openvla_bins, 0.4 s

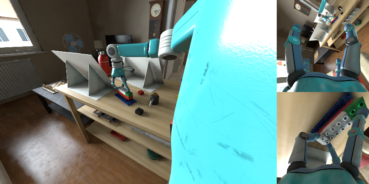R -118 -34 599, 3 89 46, -74 33 -58, 25, tips 0 -18 122, 93 0 112, 0 20 122, -101 0 104. L -454 34 -193, 37 -23 90, 87 44 -24, 126, tips 0 73 123, 73 0 123, 0 -73 123, -73 0 123. Base. Head -60 30. Camera 340, 0 -86 -50

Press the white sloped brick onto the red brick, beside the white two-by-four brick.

127 129 128 128 128 128 21 128 128 128 129 128 127 128 128 128 128 128 128 128 128 128 128 128 128 255 128 128 128 128 128 128 128 128 128 128 128 128 128 128 128 128 128
